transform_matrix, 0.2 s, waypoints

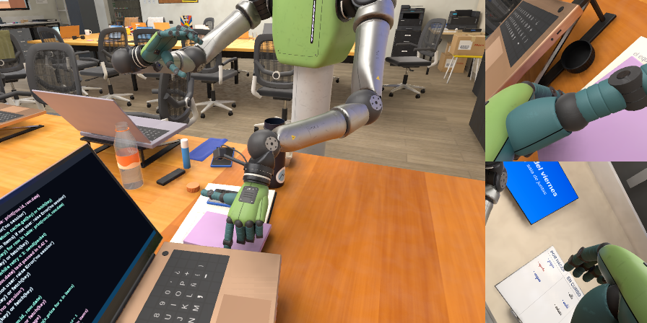R 551 -17 361, -17 93 -34, -43 24 87, 82, tips 15 -1 124, 21 95 125, 4 95 125, -13 96 121, -28 96 106. L 690 317 15, 5 3 -100, -91 -42 -6, 55, tips 123 -5 34, 24 -110 122, 5 -41 64, -10 -38 59, -21 -38 55. Camera 1053 717 489, -61 -65 -45, -72 69 -2
right matrix: -0.889 -0.427 -0.167 0.551 -0.290 0.242 0.926 -0.017 -0.355 0.871 -0.339 0.361; gripper: 0.082; thumb: 0.015 -0.001 0.124; index: 0.021 0.095 0.125; middle: 0.004 0.095 0.125; ring: -0.013 0.096 0.121; little: -0.028 0.096 0.106
left matrix: 0.422 -0.906 0.047 0.690 -0.907 -0.421 0.032 0.317 -0.009 -0.056 -0.998 0.015; gripper: 0.055; thumb: 0.123 -0.005 0.034; index: 0.024 -0.110 0.122; middle: 0.005 -0.041 0.064; ring: -0.010 -0.038 0.059; little: -0.021 -0.038 0.055

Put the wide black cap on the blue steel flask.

right matrix: -0.891 -0.424 -0.163 0.551 -0.289 0.252 0.924 -0.017 -0.350 0.870 -0.347 0.361; middle: 0.004 0.096 0.125; ring: -0.013 0.095 0.122; little: -0.028 0.096 0.107
left matrix: 0.422 -0.899 0.119 0.722 -0.906 -0.416 0.070 0.299 -0.013 -0.138 -0.990 0.025; thumb: 0.123 -0.003 0.034; index: 0.022 -0.111 0.122; middle: 0.005 -0.040 0.064; little: -0.020 -0.037 0.055
